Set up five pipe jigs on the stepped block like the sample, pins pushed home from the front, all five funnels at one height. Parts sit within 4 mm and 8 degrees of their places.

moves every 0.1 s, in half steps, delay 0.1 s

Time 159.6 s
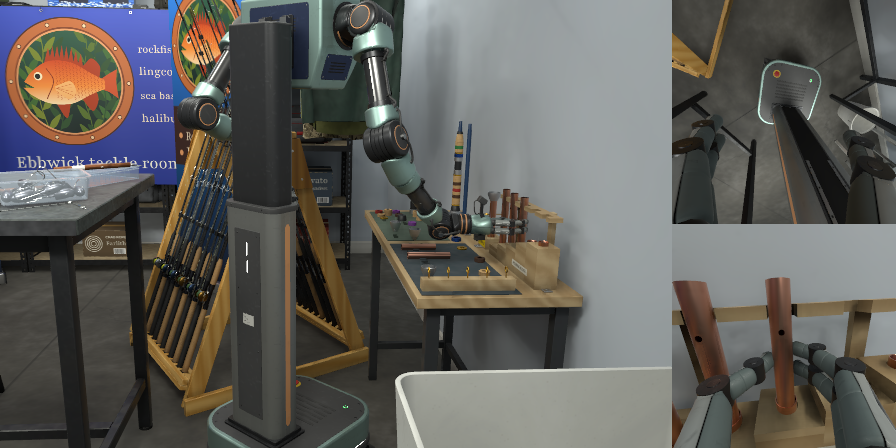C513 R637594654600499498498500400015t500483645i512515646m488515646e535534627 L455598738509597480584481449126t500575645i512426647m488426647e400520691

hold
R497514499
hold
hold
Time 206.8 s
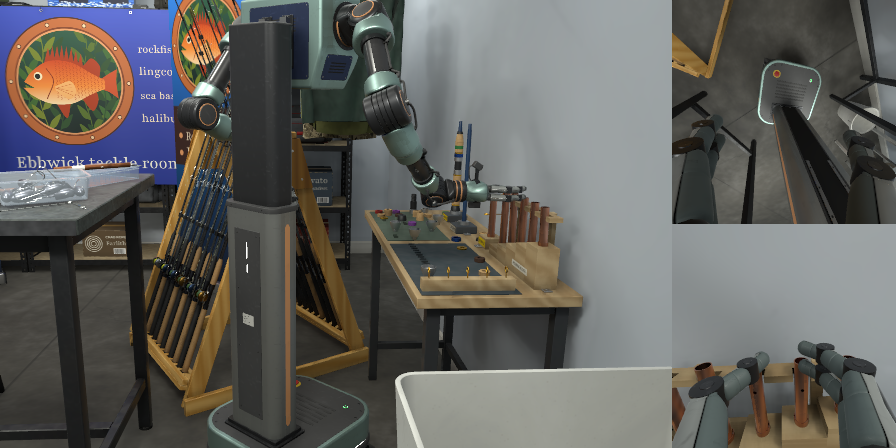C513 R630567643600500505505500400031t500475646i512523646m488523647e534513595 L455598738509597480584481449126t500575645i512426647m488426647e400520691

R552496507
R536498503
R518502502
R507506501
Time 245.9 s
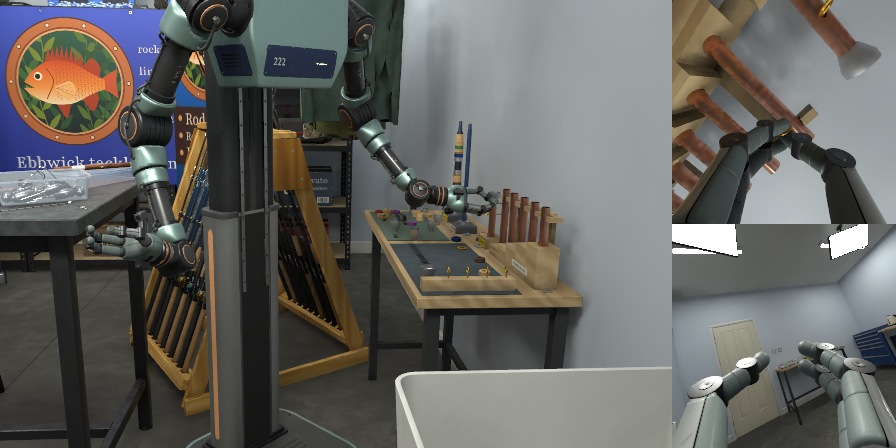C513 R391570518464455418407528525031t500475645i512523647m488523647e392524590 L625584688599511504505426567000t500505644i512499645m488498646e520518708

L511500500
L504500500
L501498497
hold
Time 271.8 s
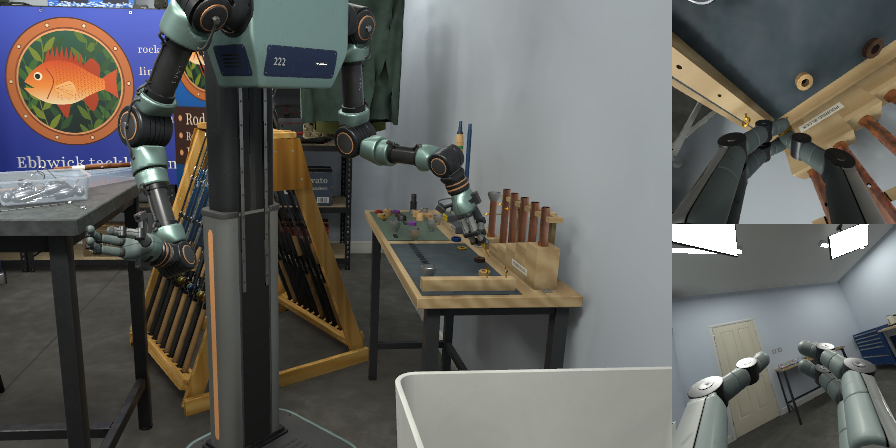C513 R391570518464455418407527525031t500475645i512523647m488523647e392524590 L601597623549587501551471581000t500504644i512498645m488497645e517536676

L515492533508502460500
L513490533507502463500
L511488534507502463500
L511486534509504462500
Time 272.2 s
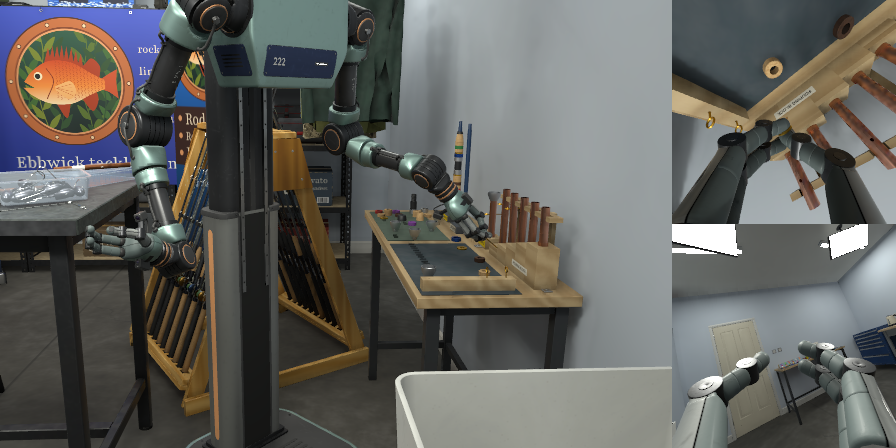C513 R391570518464455418407528525031t500475645i512523647m488523647e392524590 L605595631574567505539451578000t500504644i512498645m488497645e506534681

L511484534509506462500
L510482537507506465500
L511480539509506464500
L513480542509506464500
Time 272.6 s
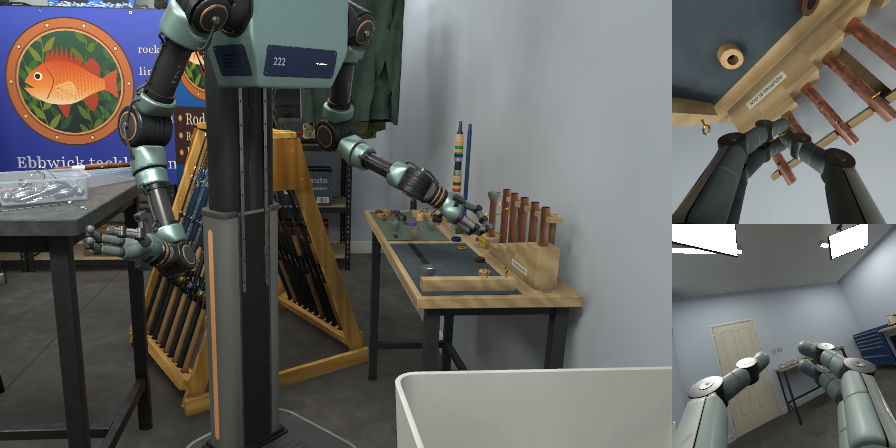C513 R391570518464455418407528525031t500475645i512523647m488523647e392524590 L607591638588547504529439574000t500504644i512498645m488497645e503533685

L513478542509508464500
L513476538509508464500
L518480529507508469500
L526484517504510477500
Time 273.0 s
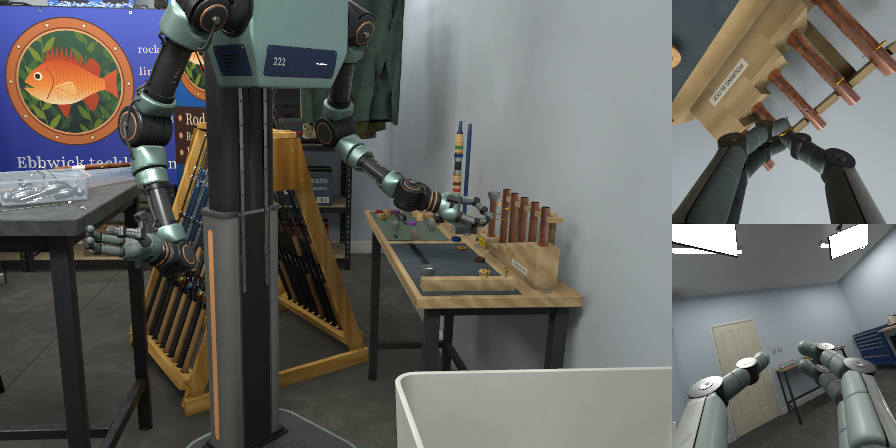C513 R391570518464455418407528525031t500475645i512523647m488523647e392524590 L610586647598522501515428568000t500504644i512498645m488497645e503530690

L530490510503506486500
L526496505
L518496502
hold
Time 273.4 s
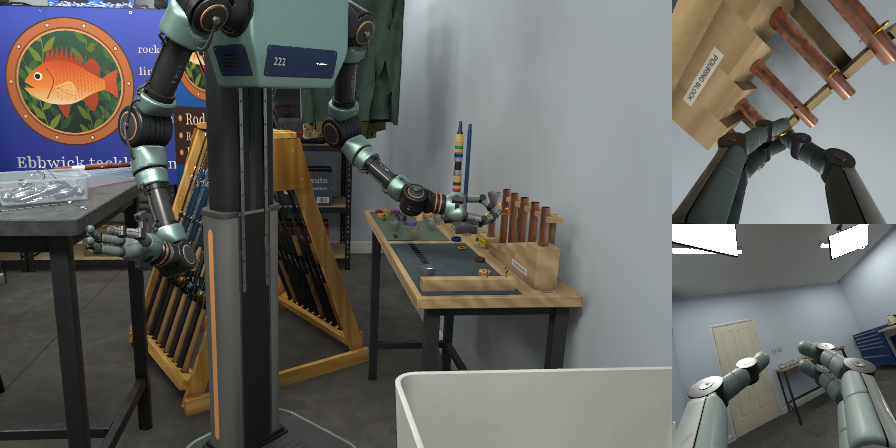C513 R391570518464455418407527525031t500475645i512523647m488523647e392524590 L616584649599513498512426566000t500504644i512498645m488497645e508530691

L502498499
L500500500
hold
hold
hold
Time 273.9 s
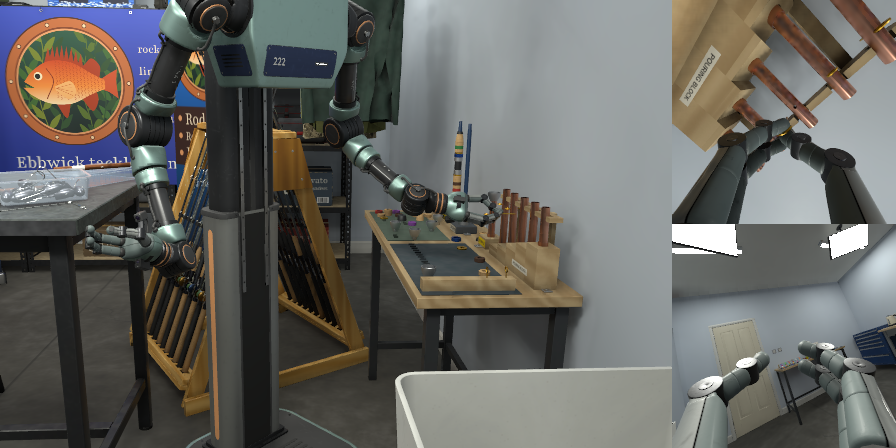C513 R391570518464455418407528525031t500475645i512523647m488523647e392524590 L617584649599513498511426566000t500504644i512498645m488497645e509530691

hold
hold
L499500498
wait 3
L503498503
L507500508499498498500
L514500514499494498500
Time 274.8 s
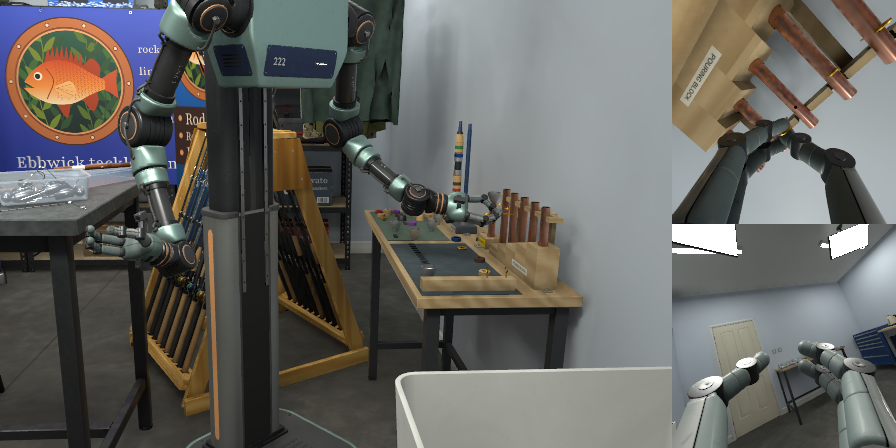C513 R391570518464455418407528525031t500475645i512523647m488523647e392524590 L617584649599513498511426566000t500504644i512498645m488497645e509530691

L519500516501492497500
L520500512
L517500504499498498500
L512498502
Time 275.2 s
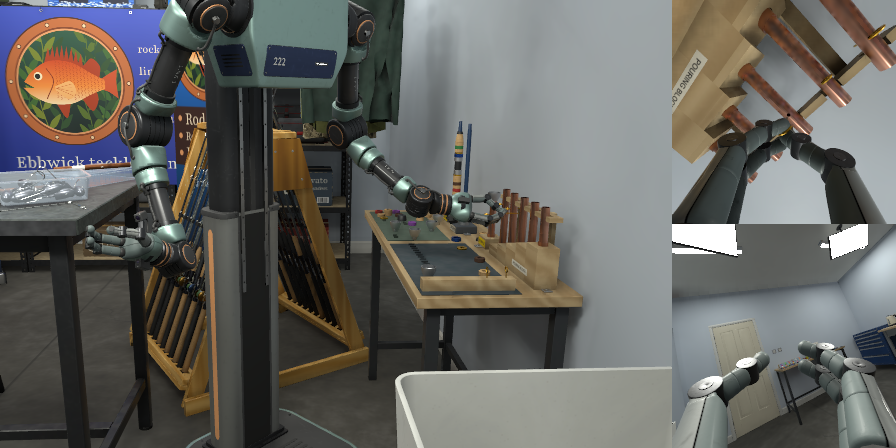C513 R391570518464455418407527525031t500475645i512523647m488523647e392524590 L621584652599512502508425566000t500504644i512498645m488497645e512531690

L506498500
hold
hold
L500500500
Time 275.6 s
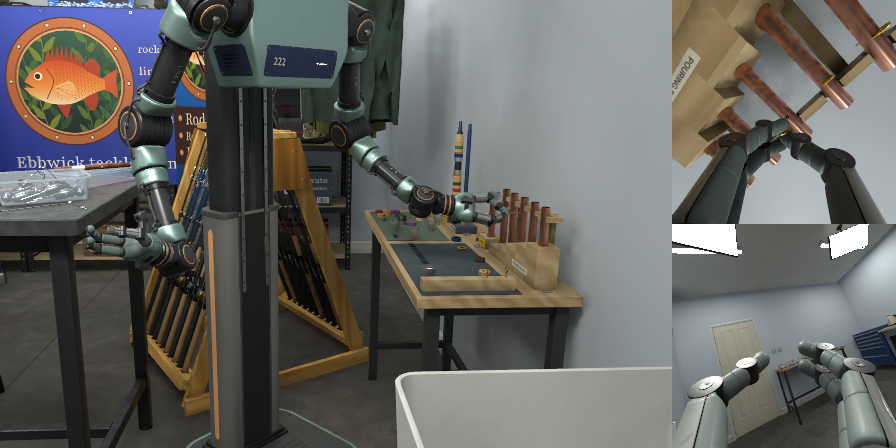C513 R391570518464455418407527525031t500475645i512523647m488523647e392524590 L622584652599511502507426567000t500504644i512498645m488497645e513531689

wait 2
L504498499
L509498501
L517498500
L523500499
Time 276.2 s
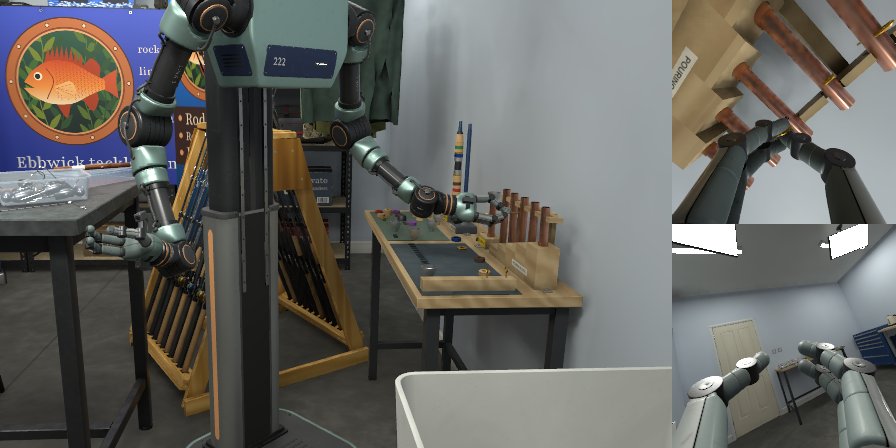C513 R391570518464455418407528525031t500475645i512523647m488523647e392524590 L625584652599511502507426567000t500504644i512498645m488497645e515531689

L526500500
L524498501
L518498502
L511498500
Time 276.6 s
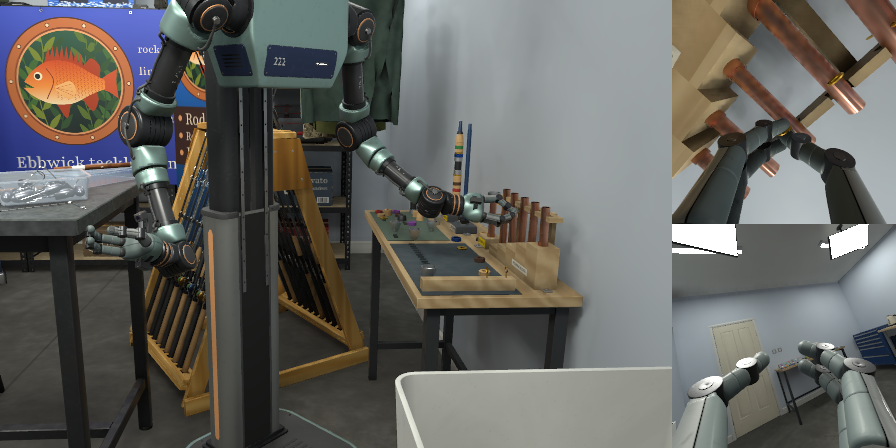C513 R391570518464455418407527525031t500475645i512523647m488523647e392524590 L630584652599511502507426567000t500504644i512498645m488497645e519532688

hold
L500500500
L500500500
hold
Lt500495497i500504498m500505498
Lt500498499i500501499m500502499
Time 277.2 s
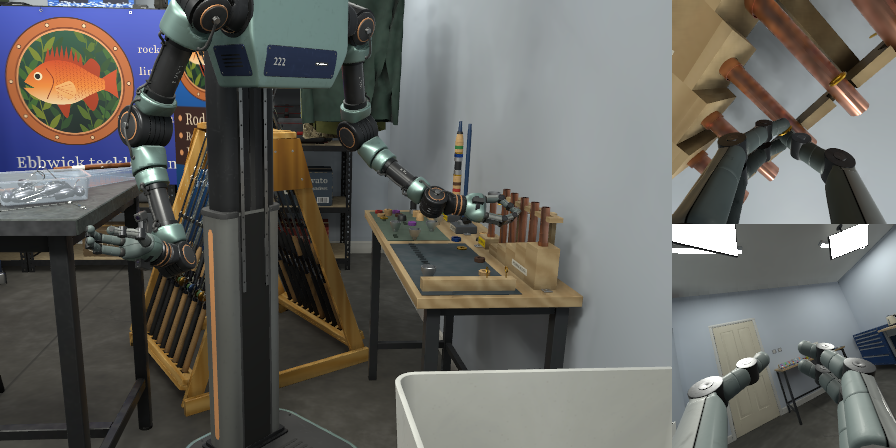C513 R391570518464455418407527525031t500475645i512523647m488523647e392524590 L630584652599511502507426567000t500504644i512498645m488497645e519532688

Lt500501500i500499500m500499500
Lt500502500i500498500m500498500
Lt500503500i500497500m500497500
Lt500504500i500495500m500496500
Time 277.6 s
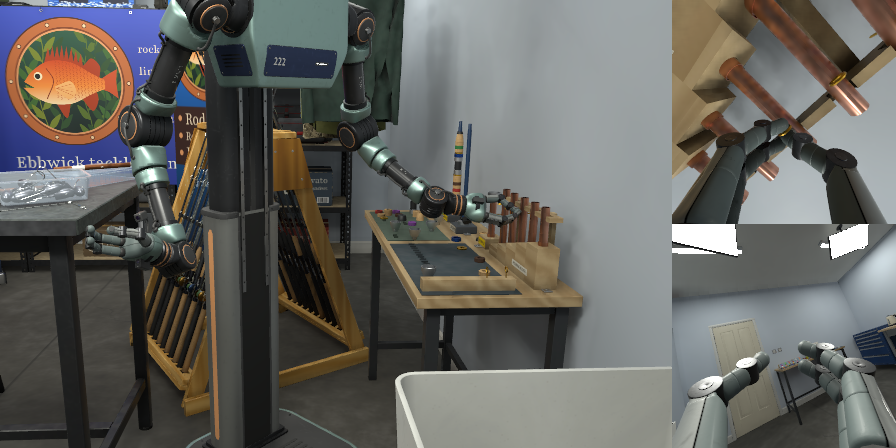C513 R391570518464455418407527525031t500475645i512523647m488523647e392524590 L630584652599511502507426567000t500506644i512496645m488495646e519532688

Lt500510501i500488501m500490501
Lm500490501
Lt500508501
hold
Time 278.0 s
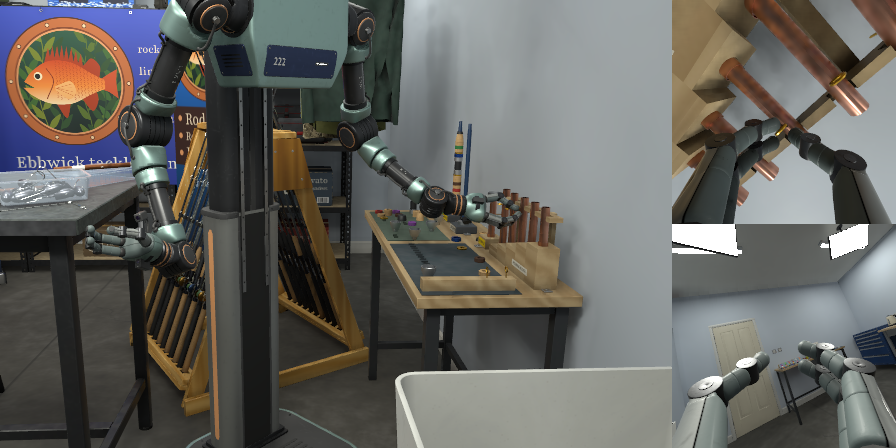C513 R391570518464455418407527525031t500475645i512523647m488523647e392524590 L630584652599511502507426567011t500514645i512486646m488486646e519532688

L497498499503500501500
L491498499509500501500i500499500
L484500498520500501500
L477502496530500501500
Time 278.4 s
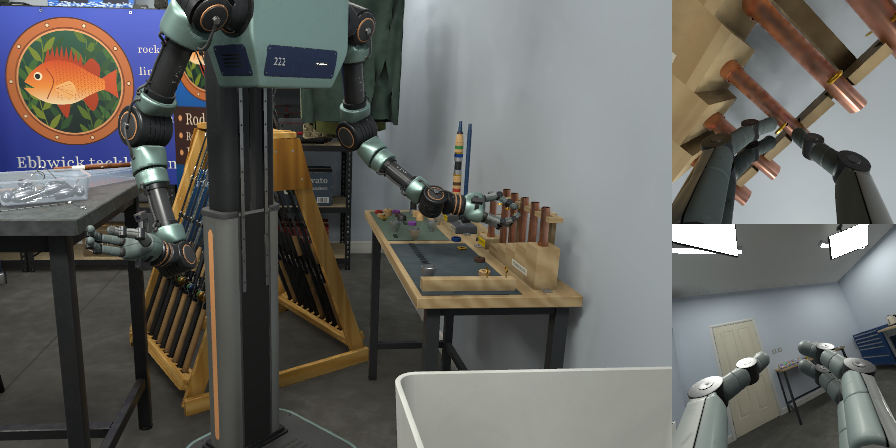C513 R391570518464455418407527525031t500475645i512523647m488523647e392524590 L629584652599512503507422563016t500517645i512484646m488484647e518532688

L475504497535500501500
L480510497537500500500
L488516496537500500500
L494520496537500500500
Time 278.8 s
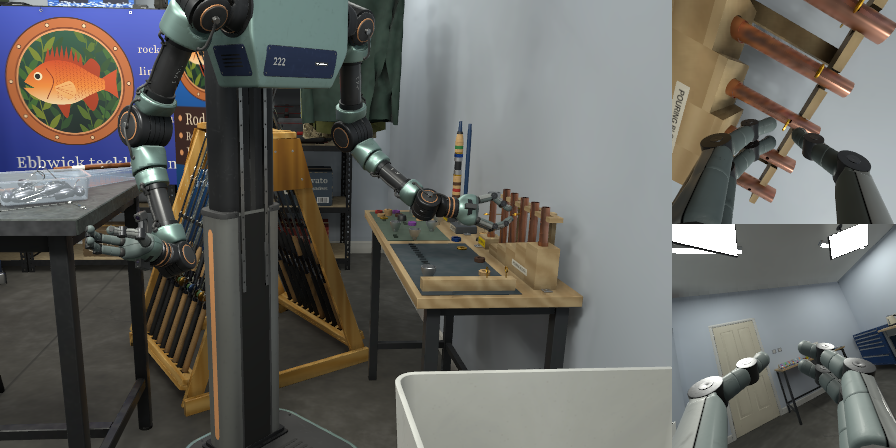C513 R391570518464455418407528525031t500475645i512523647m488523647e392524590 L624586652599511506508409540016t500517645i512484646m488484647e515532686

L495522498538500502500
L497520499533500502500
L502514499528500500500
L507506501515500500500
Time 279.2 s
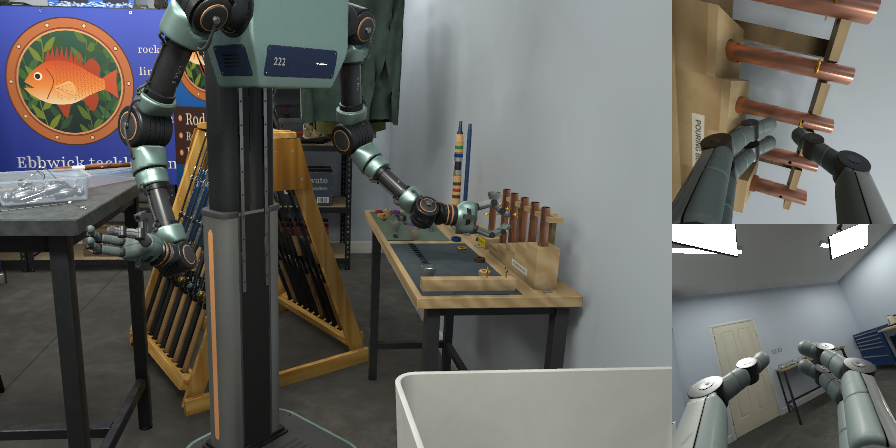C513 R391570518464455418407527525031t500475645i512523647m488523647e392524590 L624591651599509509508401512016t500517645i512484646m488484647e515535680

L513500506
L514496507
L510496504
L505496502
